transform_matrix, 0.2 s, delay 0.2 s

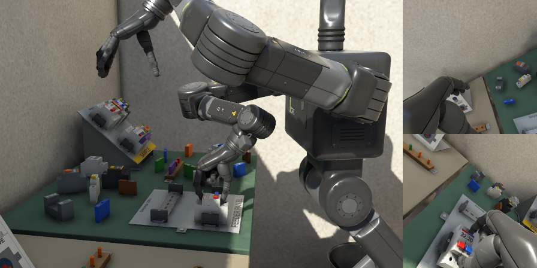R 305 61 73, 0 -2 -100, 97 -23 0, 26, tips 14 17 124, 16 72 125, 6 45 63, -10 43 56, -22 41 51. L 496 92 388, 0 0 -100, -100 0 0, 96, tips 15 12 123, 21 -106 124, 4 -106 125, -13 -107 122, -28 -104 102. Base. Camera 376 996 458, -5 -97 -23, -100 4 1
right matrix: 0.231 0.973 0.000 0.305 0.973 -0.231 -0.020 0.061 -0.019 0.004 -1.000 0.073; gripper: 0.026; thumb: 0.014 0.017 0.124; index: 0.016 0.072 0.125; middle: 0.006 0.045 0.063; ring: -0.010 0.043 0.056; little: -0.022 0.041 0.051
left matrix: 0.001 -1.000 -0.003 0.496 -1.000 -0.001 0.000 0.092 0.000 0.003 -1.000 0.388; gripper: 0.096; thumb: 0.015 0.012 0.123; index: 0.021 -0.106 0.124; middle: 0.004 -0.106 0.125; ring: -0.013 -0.107 0.122; little: -0.028 -0.104 0.102
base: 0.000 0.000 0.000

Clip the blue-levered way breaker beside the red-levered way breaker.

right matrix: 0.231 0.973 0.000 0.306 0.973 -0.231 -0.018 0.061 -0.018 0.004 -1.000 0.072; gripper: 0.029; thumb: 0.014 0.015 0.124; index: 0.016 0.075 0.126; middle: 0.006 0.045 0.062; ring: -0.010 0.043 0.055; little: -0.021 0.040 0.052
left matrix: 0.001 -1.000 -0.001 0.496 -1.000 -0.001 0.001 0.092 -0.001 0.001 -1.000 0.388
